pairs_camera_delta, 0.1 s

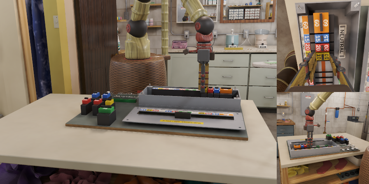R 299 -23 1337, 3 97 25, -26 25 -93, 40. Camera 410, -3 -97 -25

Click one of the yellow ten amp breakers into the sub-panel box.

position x=+0 y=+6 z=+2 rotation rx=-0.4 ry=+0.0 rz=+0.3 grip=-2
